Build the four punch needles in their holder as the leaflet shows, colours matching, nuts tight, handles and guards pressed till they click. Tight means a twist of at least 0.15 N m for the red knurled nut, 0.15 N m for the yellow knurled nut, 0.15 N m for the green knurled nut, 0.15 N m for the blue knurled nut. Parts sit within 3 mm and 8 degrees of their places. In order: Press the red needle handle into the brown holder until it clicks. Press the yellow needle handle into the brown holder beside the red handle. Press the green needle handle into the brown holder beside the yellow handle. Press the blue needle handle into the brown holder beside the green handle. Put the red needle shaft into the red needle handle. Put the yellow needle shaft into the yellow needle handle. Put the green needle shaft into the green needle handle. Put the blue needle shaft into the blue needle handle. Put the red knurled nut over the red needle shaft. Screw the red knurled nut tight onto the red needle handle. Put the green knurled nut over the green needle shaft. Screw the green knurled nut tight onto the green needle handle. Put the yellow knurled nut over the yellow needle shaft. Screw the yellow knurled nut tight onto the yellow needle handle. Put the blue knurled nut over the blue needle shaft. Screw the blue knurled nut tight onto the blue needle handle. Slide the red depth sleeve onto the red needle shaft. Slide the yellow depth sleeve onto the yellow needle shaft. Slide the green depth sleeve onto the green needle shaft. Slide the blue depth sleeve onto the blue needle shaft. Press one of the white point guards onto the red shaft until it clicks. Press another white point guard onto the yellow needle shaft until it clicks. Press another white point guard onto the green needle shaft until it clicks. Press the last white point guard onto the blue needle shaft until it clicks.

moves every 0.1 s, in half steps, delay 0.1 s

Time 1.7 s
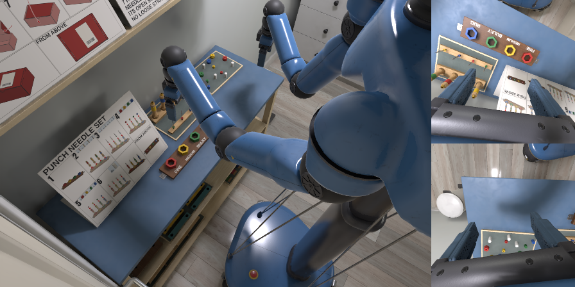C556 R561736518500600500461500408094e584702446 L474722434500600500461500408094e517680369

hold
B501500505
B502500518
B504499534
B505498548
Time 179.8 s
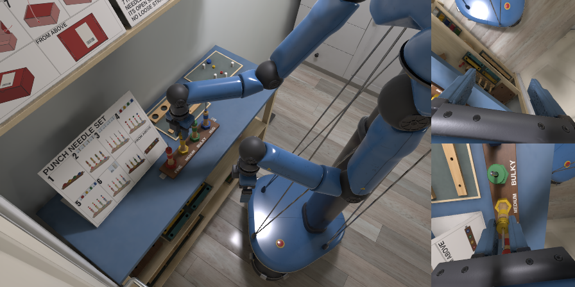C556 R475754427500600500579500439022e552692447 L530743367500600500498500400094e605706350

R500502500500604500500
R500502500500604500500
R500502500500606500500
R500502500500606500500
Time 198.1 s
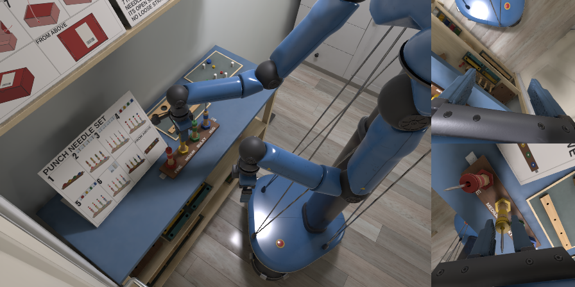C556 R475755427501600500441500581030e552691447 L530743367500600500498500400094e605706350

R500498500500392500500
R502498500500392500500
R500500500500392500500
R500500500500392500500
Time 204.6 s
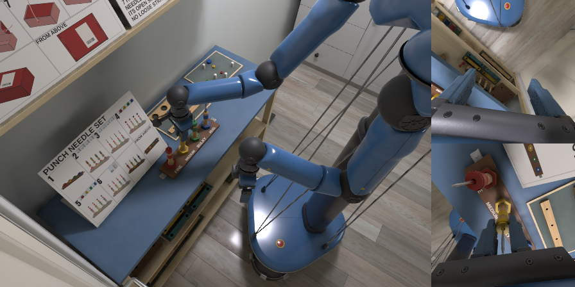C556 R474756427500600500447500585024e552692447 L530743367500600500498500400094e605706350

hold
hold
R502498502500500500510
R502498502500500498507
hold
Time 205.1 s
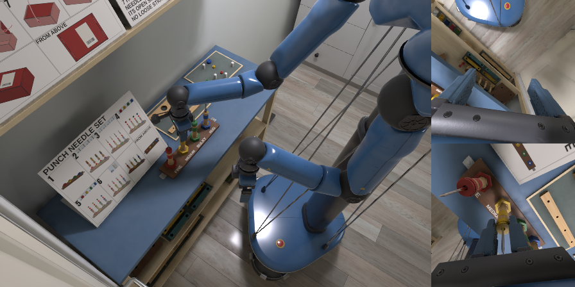C556 R474756427500600500455500589024e552692447 L530743367500600500498500400094e605706350

R502498500500500500500
hold
R500500500
R500500500500476500500
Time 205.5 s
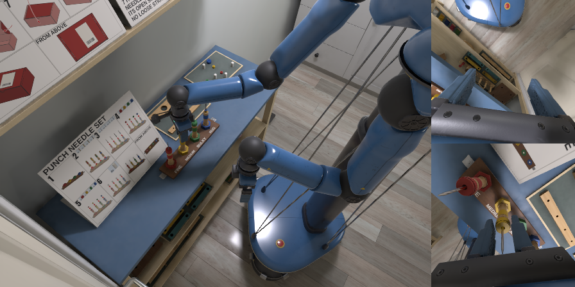C556 R475756427500600500455500589031e552692447 L530743367500600500498500400094e605706350

R498500500500434500500
R500500500500408500500
R500498500500400500500
R500498500500398500500
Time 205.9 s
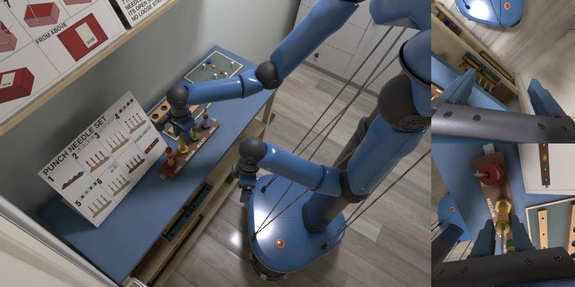C556 R475756427500600500416500555031e552692447 L530743367500600500498500400094e605706350

R500500500500398500500
R500500500500398500500
R500498500500400500500
R500498500500400500500
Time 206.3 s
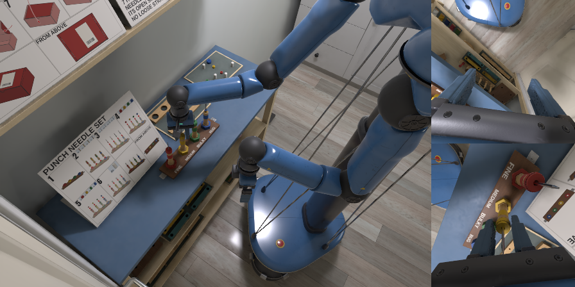C556 R474756427500600500402500479031e552692447 L530743367500600500498500400094e605706350

R502500500500398500500
R502500500500398500500
R500500500500398500500
R500500500500400498500
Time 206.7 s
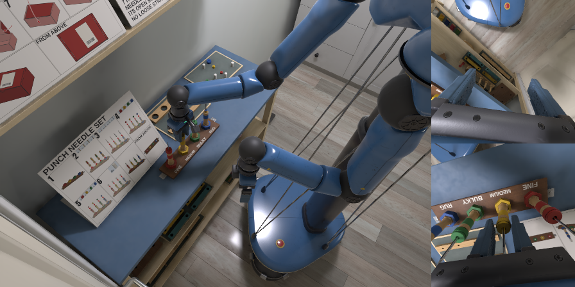C556 R475756427500600500446500416031e552692447 L530743367500600500498500400094e605706350

R500500500500400498500
R500500500500398500500
R500498500500398500500
R500498500500398500500
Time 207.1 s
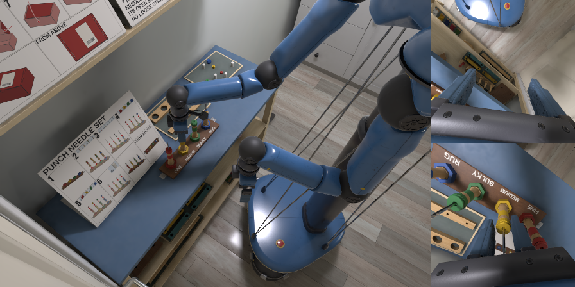C556 R475756427500600500521500402031e552691447 L530743367500600500498500400094e605706350

R500498500500398500500
R502500500500400500500
R500500500500400500500
R500500500500398500500
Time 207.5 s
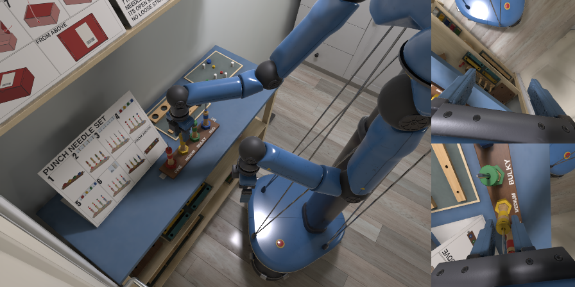C556 R475756427500600500584500445031e552692447 L530743367500600500498500400094e605706350

R500498500500398500500
R500500500500400500500
R500500500500400500500
R500498500500398500500
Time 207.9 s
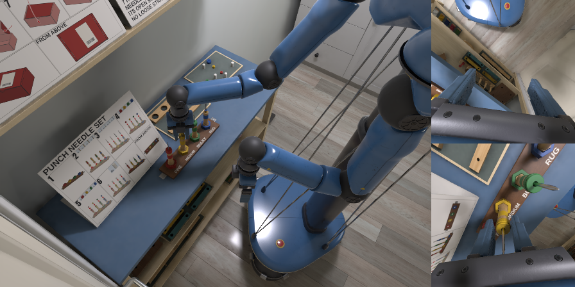C556 R475756427500600500598500520031e552691447 L530743367500600500498500400094e605706350

R500498500500398500500
R500500500500422500500
R502500500500464500500
hold
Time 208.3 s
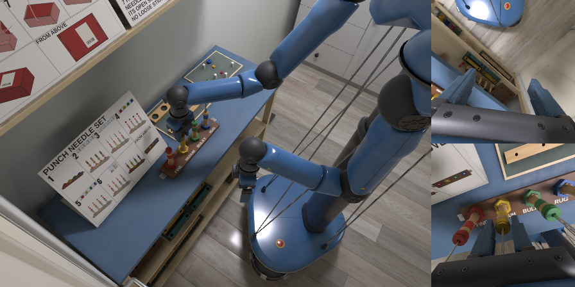C556 R474756427500600500566500575031e551691447 L530743367500600500498500400094e605706350

hold
R500500500500500500481
hold
hold
hold
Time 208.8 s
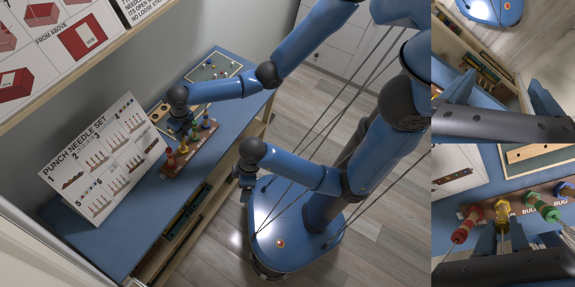C556 R474756427500600500565500576023e552691447 L530743367500600500498500400094e605706350

hold
hold
R502500500500524500500
R502500500500564500500
R502500500500592500500
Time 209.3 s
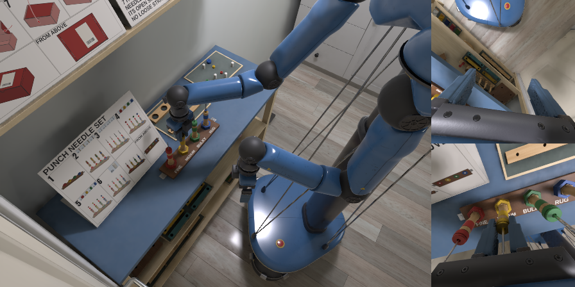C556 R474756427500600500571500571022e552692447 L530743367500600500498500400094e605706350

R502500500500600500500
R500500500500600500500
R500500500500598500500
R500500500500600500500
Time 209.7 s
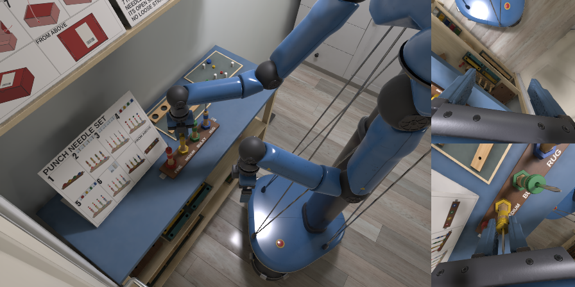C556 R474756427500600500600500505022e552692447 L530743367500600500498500400094e605706350

R500500500500600500500
R500500500500600500500
R500500500500600500500
R500500500500600500500
